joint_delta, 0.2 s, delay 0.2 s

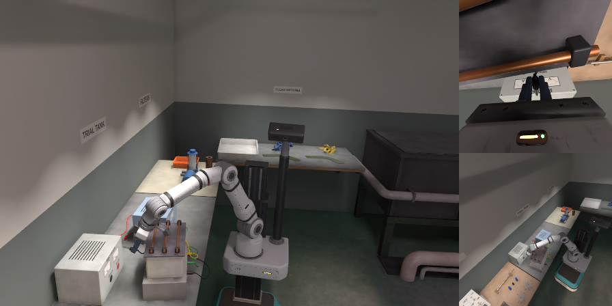R joints 38 24 81 -22 57 -126, 516 -448 194, 5 -43 -90, 99 12 0, 14. Torso joints 339. Base. Camera 1695 119 1048, -94 -14 -31, -16 99 4

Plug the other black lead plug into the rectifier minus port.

R535603352589591413486 B500500500
